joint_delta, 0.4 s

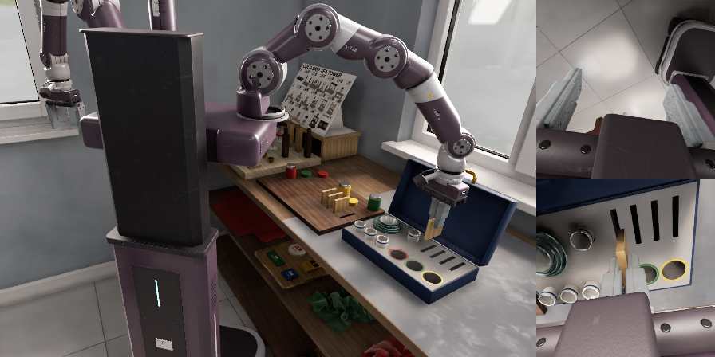R joints 86 50 48 42 0 40 -39, 97 -660 138, 0 0 -100, -73 -68 -1, 7. L joints 66 30 20 108 0 23 -67, 203 516 258, 0 0 -100, 0 -100 0, 94. Torso joints 840. Base. Camera -825 -400 645, 89 19 -42, 22 -97 3

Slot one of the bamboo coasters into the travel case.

R554705308391495592450493 L500502494504499500502500 T499 B500500500
